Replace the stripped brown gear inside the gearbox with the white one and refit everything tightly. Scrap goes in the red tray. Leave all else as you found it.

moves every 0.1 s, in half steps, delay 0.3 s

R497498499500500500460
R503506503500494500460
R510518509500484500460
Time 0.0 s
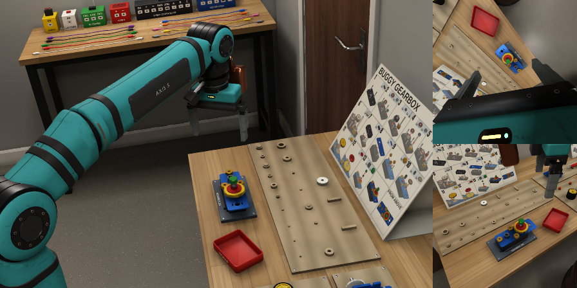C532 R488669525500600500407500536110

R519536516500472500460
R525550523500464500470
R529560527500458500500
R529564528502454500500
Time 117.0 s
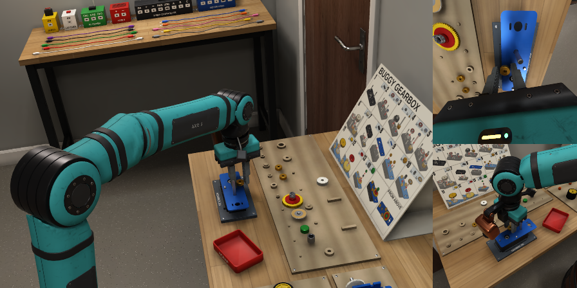C532 R497721547500600500404500473025

R497496499502636499500
R499496498500636500500
R499496499499636499500
R498498499498636499500
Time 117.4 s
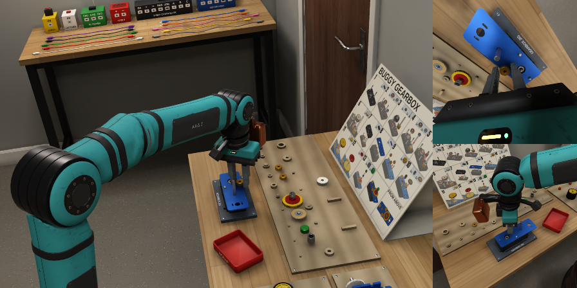C532 R497721547500600500414500551025

R498498499500622500474
R498498500500546500500
R498498498500460500500
R498498498500396500500
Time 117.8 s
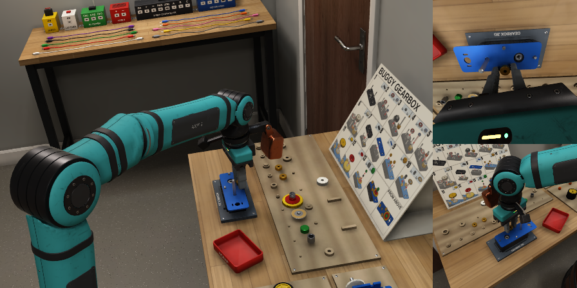C532 R497721547500600500478500598025

R498498498500370500500
R498498500500364500500
R498498499500364500500
R498498499500364500500
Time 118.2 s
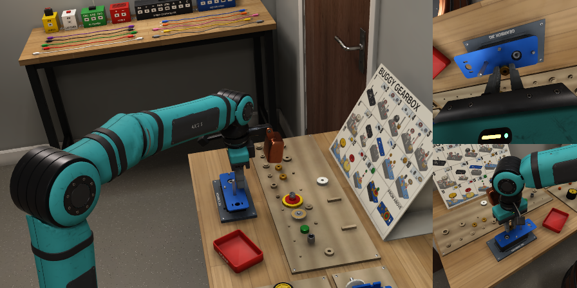C532 R497721547500600500478500598019

R499498499501364499500
R499498498502364499500
R497498499500364500500
R498498500500364500500
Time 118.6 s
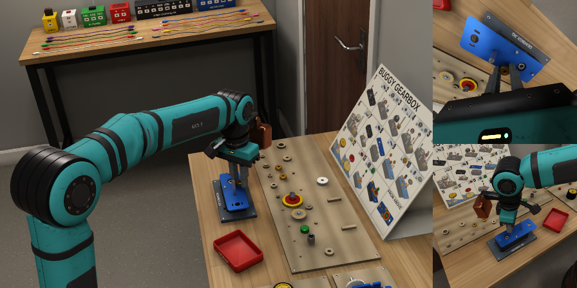C532 R497721547500600500414500551019

R498498500500364500500
R498498499500364500500
R498498499500364500500
R498498499500364500500
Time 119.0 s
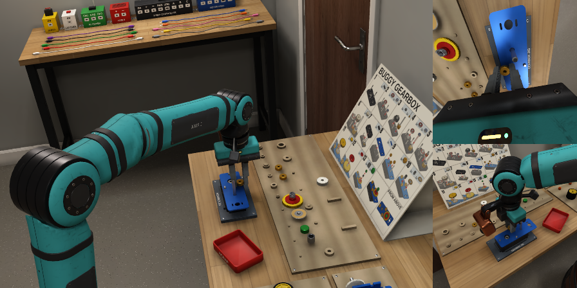C532 R497721547500600500404500473019

R499498498500364500500
R497498499500364500500
R498498499500364500500
R498498498500364500500
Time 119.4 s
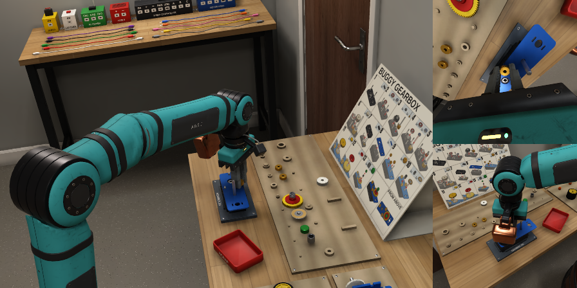C532 R497721547500600500463500407019

R498498498500370500500
R498494499500408500500
R498492499498452499500
hold
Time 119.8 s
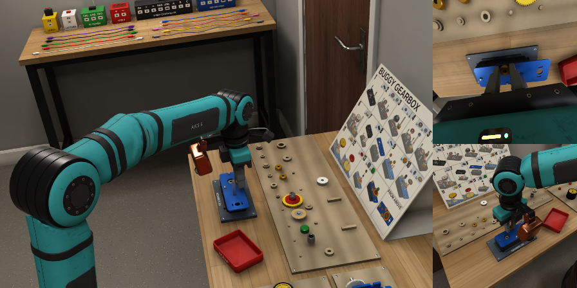C532 R497721547500600501542501409019

hold
hold
R503484500500524500500
R510470501500550500500
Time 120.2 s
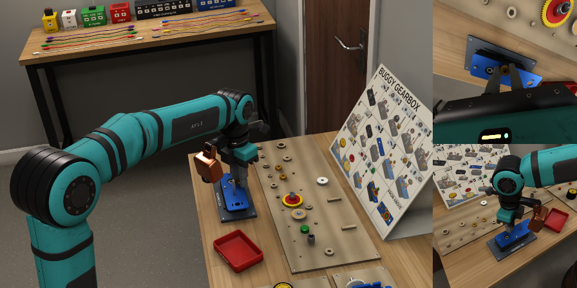C532 R497720547500600500568500426019

R529466504500582500500
R548470505500604500500
R566486508500620500500
R575498511500630500500
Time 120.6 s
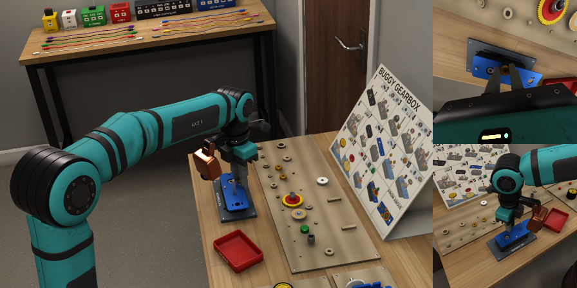C532 R498718547500600500554500416019

R577508511502632498500
R577514512502634498500
R575518512501634498500
R574524511500634500500
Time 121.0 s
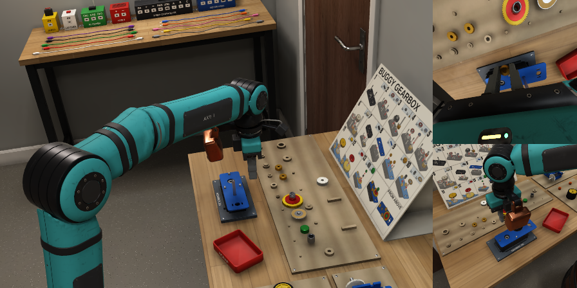C532 R509716549499600499485499401019

R567534509500632500500
R557544508500622500500
R537554503501586498500
R518558502501544498500
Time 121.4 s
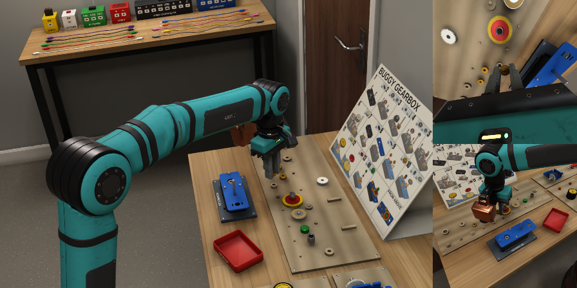C532 R521719551500600500425500434019

R502548500
R498532500
R498514500
hold
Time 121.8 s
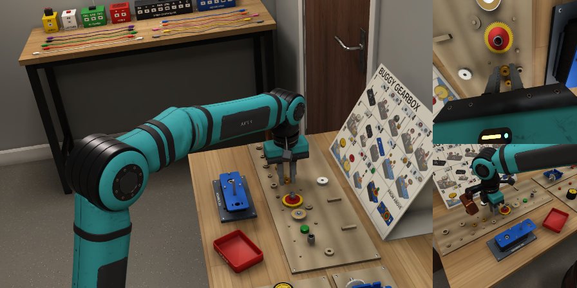C532 R529728552499600500401499485019

hold
hold
R498498498500500500510
R498498498500500500507
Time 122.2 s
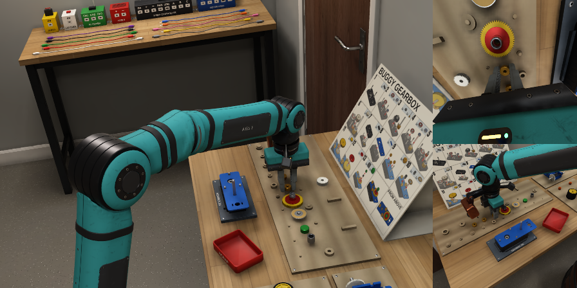C532 R529732552500600500401500486019

hold
hold
R496488499
R496472499
R490448499
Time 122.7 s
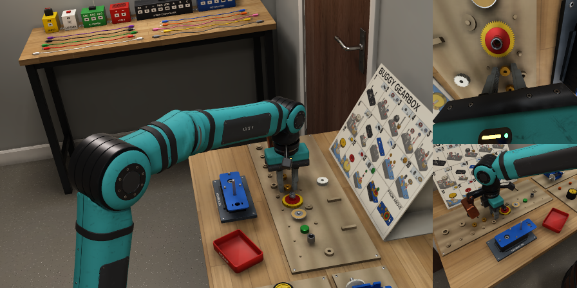C532 R529732552500600500401500486026

R476426497
R451414493
R419416488
R393422486500500500540
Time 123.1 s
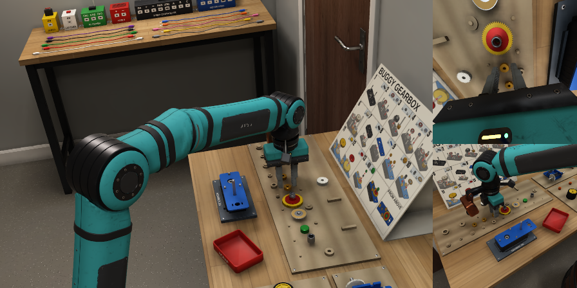C532 R528726552500600500401500486026

R381430485500500500540
R377444484500500500540
R379462482
R395492485
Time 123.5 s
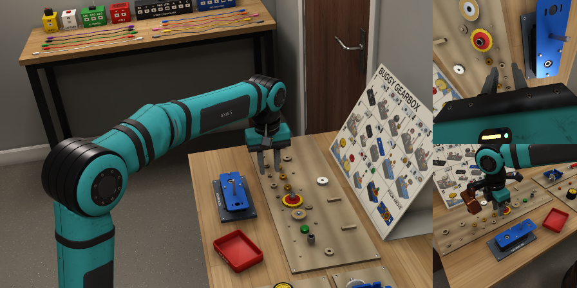C532 R515714550500600500401500486041

R425524489
R454558495
R478584497
R492588499
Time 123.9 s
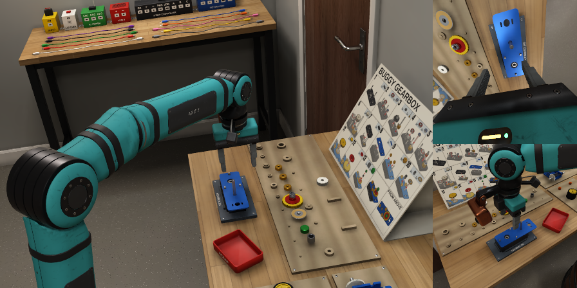C532 R495709548500600500401500486069

R498574498
R498548498
hold
hold
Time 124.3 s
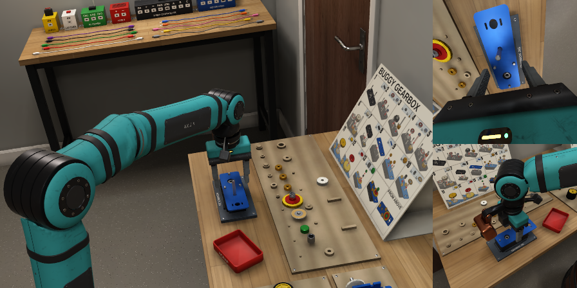C532 R491722548500600500401500486069

hold
hold
R500498498500500500460
R500498498500500500460
R500498500500500500460
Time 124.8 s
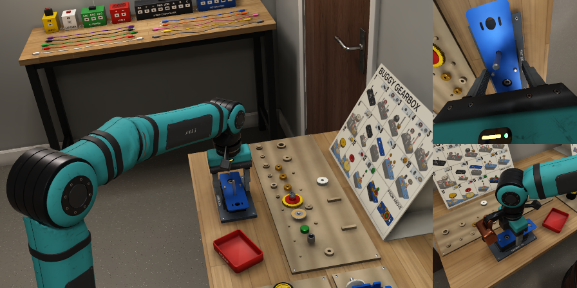C532 R491727547500600500401500486069

R498498500500500500490
R498490500500500500490
R498478498500500500490
R498454498
R498424498
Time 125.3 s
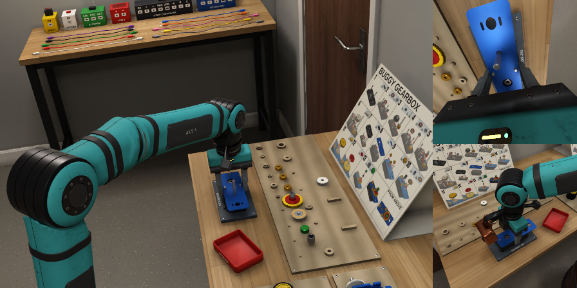C532 R491727547500600500401500486056

R498406500
R498404500
R500418500
R500436498
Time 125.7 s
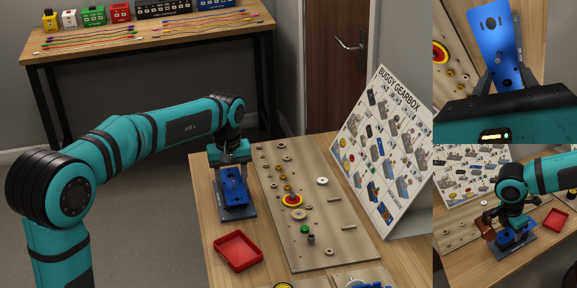C532 R491721547500600500401500486056

R498456498
hold
hold
hold
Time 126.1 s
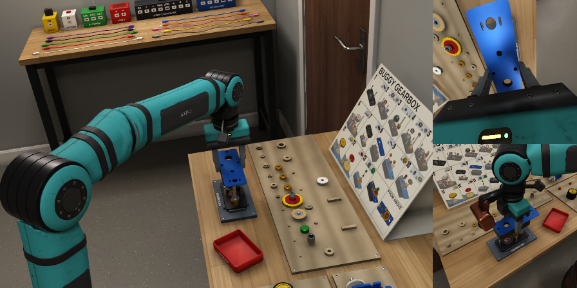C532 R491707547500600500401500486056

hold
R496494514
R491494533
R482496566
R474500595
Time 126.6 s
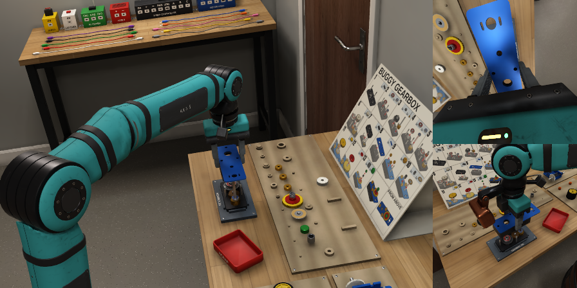C532 R491704547500600500401500486056

R469506615
R468514623
R466524624
R466532620
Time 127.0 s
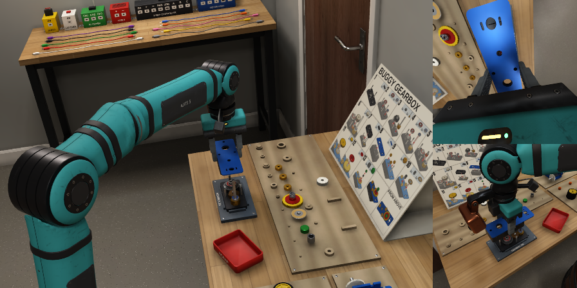C532 R489704557500600500401500486056

R470542611
R474552593
R483568564
R489582533
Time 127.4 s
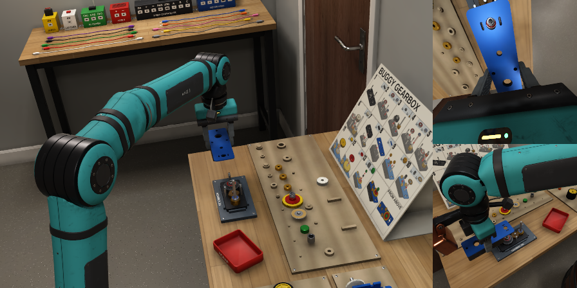C532 R484708578500600500401500486056

R497584510
R500576500
R500554498
R500534498
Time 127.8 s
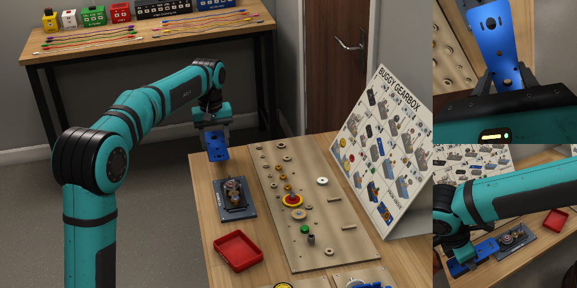C532 R480722592500600500401500486056

hold
hold
hold
R498498498500500500514
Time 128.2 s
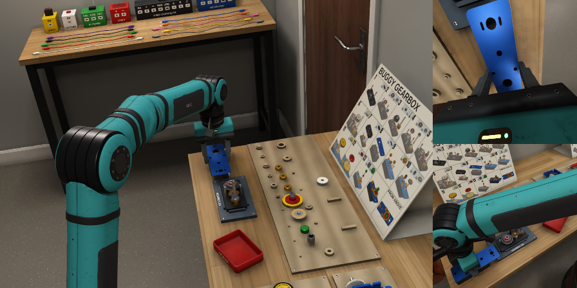C532 R480732592500600500401500486056

hold
hold
R500498500
R500496500
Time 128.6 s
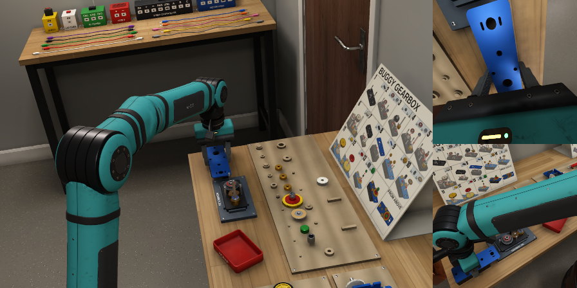C532 R480732592500600500401500486059

R500482498
R501464494
R505440477
R511424453
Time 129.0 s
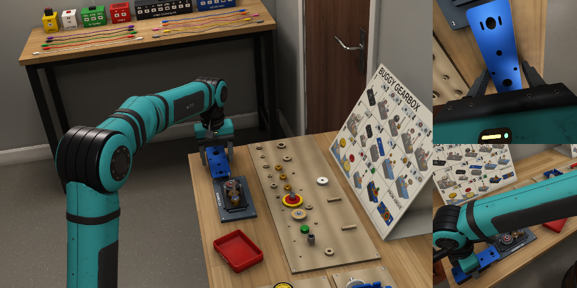C532 R480732592500600500401500486070

R517420422
R523426400500500500467
R525438386
R528448379
